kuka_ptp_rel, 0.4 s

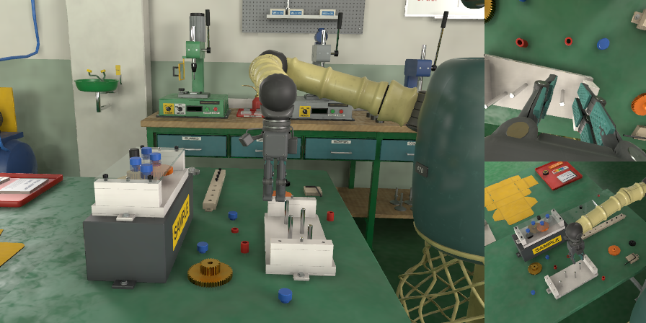R joints 106 25 83 113 103 84 -81, 598 71 954, 0 0 -100, -20 -98 0, 40. Torso joints 551. Base. Camera 761 1029 1271, -9 -97 -25, -100 8 2

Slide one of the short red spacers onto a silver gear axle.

PTP_REL {A1 -2.05, A2 -0.88, A3 -3.15, A4 -8.32, A5 -2.00, A6 -1.50, A7 13.76}
GRIP(40.0)
